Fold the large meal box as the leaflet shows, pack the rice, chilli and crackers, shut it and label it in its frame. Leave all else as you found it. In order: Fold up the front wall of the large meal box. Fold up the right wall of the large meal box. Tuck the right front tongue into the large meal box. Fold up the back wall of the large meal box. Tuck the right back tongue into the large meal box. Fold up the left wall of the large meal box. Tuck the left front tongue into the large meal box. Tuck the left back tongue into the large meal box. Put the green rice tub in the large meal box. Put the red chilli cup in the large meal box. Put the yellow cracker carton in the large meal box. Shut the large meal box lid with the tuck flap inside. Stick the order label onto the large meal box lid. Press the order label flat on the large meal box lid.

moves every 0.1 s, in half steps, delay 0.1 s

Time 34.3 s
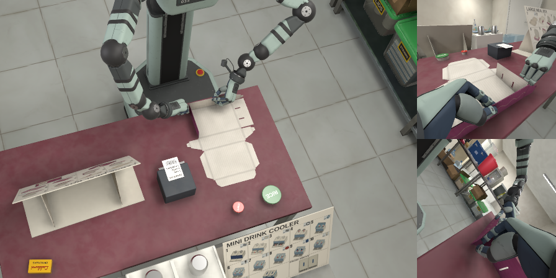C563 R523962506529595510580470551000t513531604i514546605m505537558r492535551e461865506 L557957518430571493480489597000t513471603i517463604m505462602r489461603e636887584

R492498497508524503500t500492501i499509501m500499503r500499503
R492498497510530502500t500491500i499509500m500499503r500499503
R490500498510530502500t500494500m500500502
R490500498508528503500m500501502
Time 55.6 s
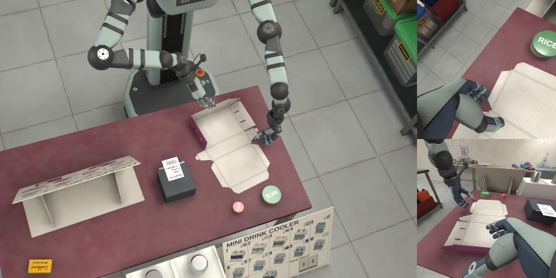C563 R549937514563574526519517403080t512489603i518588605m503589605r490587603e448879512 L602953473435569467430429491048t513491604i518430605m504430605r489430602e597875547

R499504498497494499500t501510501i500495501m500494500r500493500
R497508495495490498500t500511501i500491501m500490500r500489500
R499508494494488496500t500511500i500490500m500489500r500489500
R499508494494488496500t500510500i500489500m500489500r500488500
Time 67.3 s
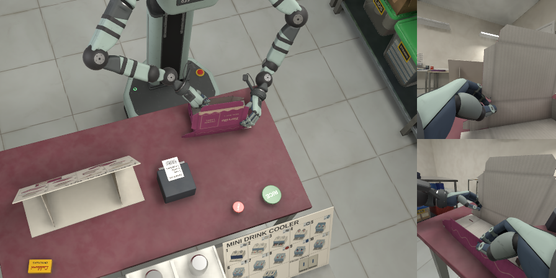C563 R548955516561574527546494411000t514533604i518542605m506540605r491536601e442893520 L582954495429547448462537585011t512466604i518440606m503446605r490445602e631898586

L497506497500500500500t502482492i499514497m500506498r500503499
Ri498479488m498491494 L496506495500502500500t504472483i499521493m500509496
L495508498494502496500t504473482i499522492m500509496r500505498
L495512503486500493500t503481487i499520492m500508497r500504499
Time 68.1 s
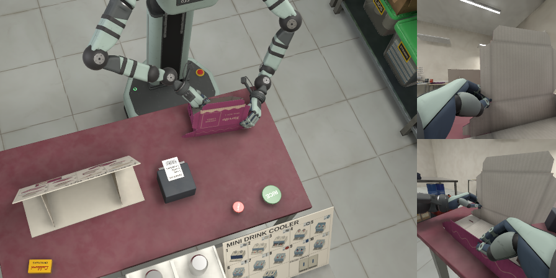C563 R548955516562574527546494412000t514533604i517542605m503540604r490537602e442893520 L583955494432543441465552578000t512448597i517447604m503452603r489452601e626904584

hold
Li500519493r500502500
Lm501508497
L496504506t504494495i500515494m501505498r500499500
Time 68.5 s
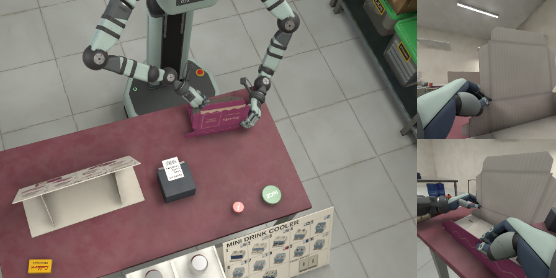C563 R548955516561574527546494412000t514533604i518542605m504540604r490537602e442893520 L582955494432542440465554577000t511446596i517447604m502452603r490453601e625905584

L500500509500500500500t502513504i500506498m500498500r499493501
L502498510t501527508i501497500m500492501r499490501
L500496509t501530509i500495501m500491502r499490501
L497498508t501532509m500492502r500493501
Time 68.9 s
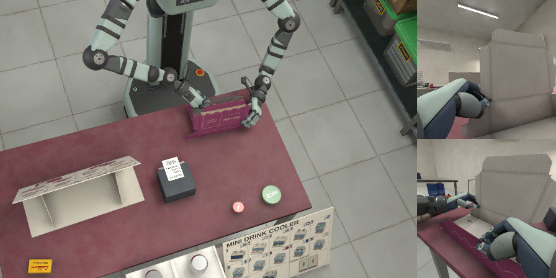C563 R548955516561574527546494412000t514533604i518542605m504540604r490537602e442893520 L583955495432542439465555576000t512450596i517446605m502450603r490449601e626905585

L496504506t500522504m501496501
Lt500508501
R499500503 L496502506t500501500
L496502506i501502500
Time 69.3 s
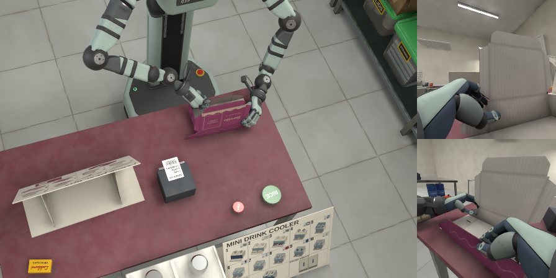C563 R548955516562574527546494411000t514534604i518542605m504540604r490537602e442893520 L583955496432542440465554577027t513481604i517440606m503442605r490442602e626905586

L496504506
Li501504499
Li500505499
hold
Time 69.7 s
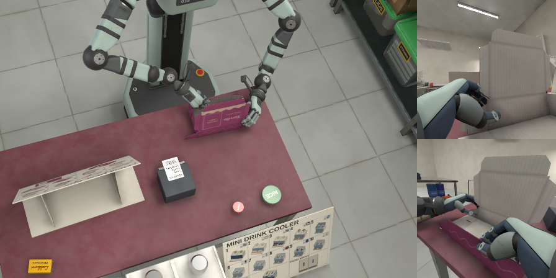C563 R548955516562574527546494411000t514534604i518542605m504540604r490537602e442893520 L583956497432542440465554577026t513479604i518439606m503442605r490442602e626905586

Li500506499
Lt500499500i500504499m500501500r500501500
L497500497i500502500r500504500
L496502491505502502500t500493499i499505499m500502500r500505500
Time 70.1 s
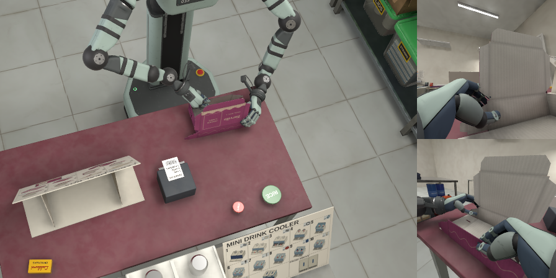C563 R548955516562574527546494412000t514534604i518542605m504541604r490537602e442893520 L583956497432542440465554577025t513479604i518440605m503442605r490442602e626905586

L489504490511504506500t501484496i499510498m500504499
L481504493516504506500t502478492i499514496m500506498
L483502497513504505500t502480492i500513496m500506498
L491500500508502503500t502485493i500512496m500505498
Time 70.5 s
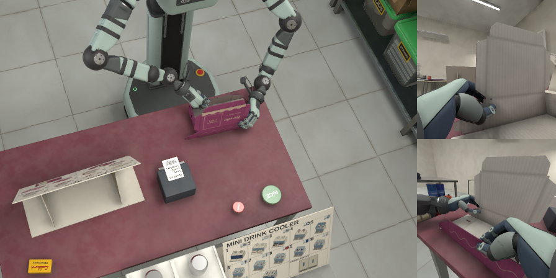C563 R548955516561574527546494412000t514534604i518542605m504540604r490537602e442893520 L581957494429544445465545582000t515460598i517448604m503448604r490447602e626903584

L494500501t501490495i500513496m500505498
Rt501533479 L496498502t501491496i499514496m500505499r500504500
L496498502t501490495i499515495m500505499r500505500
L498498501i500515494r500505500
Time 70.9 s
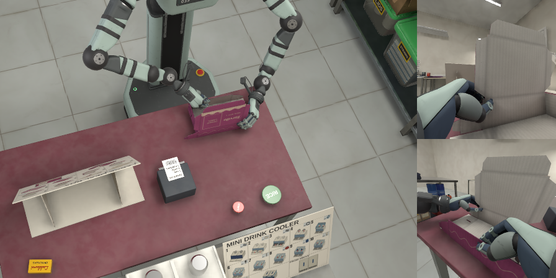C563 R548955516562574527546494412000t513534604i518542605m504540604r490537602e442893520 L580957494429545446465544583000t515458598i517449604m503452603r490448602e627902584

L498498501t501488494i500516494m501505499r500504500
L497498499t501487494
L496498502497502497500i499516494r500502500
L497500503491502495500t501486493i500517494m500505498r500502500
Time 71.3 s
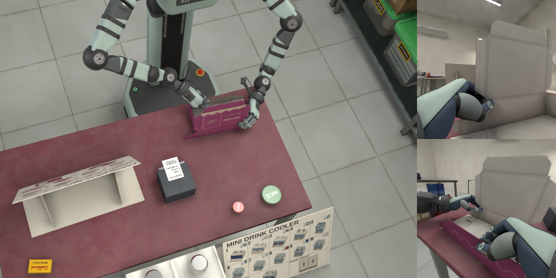C563 R548955516562574527546494411000t513534604i518542605m504541604r490537602e442893520 L580956494429545446465544583000t515458599i516449604m504453604r490453602e627902583

L497502503489500496500t501485492m500506498
L497502503489500496500i501518493r500502500
L497502503492500497500
Lt501484491i502519492m500507497
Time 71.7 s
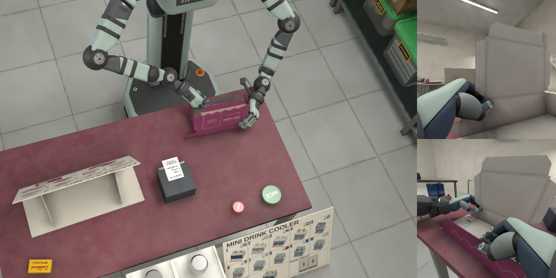C563 R548955516562574527546494411000t513534604i518542605m504541604r490537602e442893520 L581956494430543444467551580000t515458600i515449605m504453604r490455602e625904583

hold
hold
hold
L496502502507500501500
